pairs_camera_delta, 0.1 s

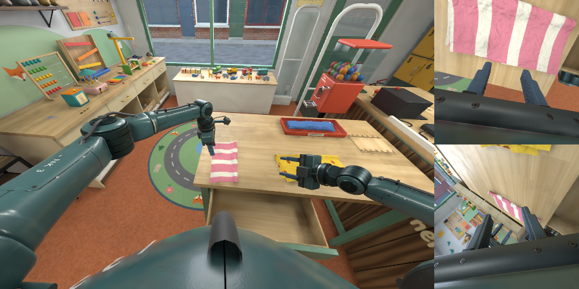R 262 85 569, -50 -5 87, -5 100 3, 50. L -21 18 676, 16 71 68, -5 69 -72, 51. Base. Head 2 44. Camera 1367, 0 -72 -69

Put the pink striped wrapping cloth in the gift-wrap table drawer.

R: position x=-11 y=-7 z=+25 rotation rx=-11.5 ry=+1.9 rz=+6.0 | L: position x=+0 y=+0 z=+0 | base forward=+0 left=+0 turn_left=+0.0 | head pan=-0.1 tilt=+0.0
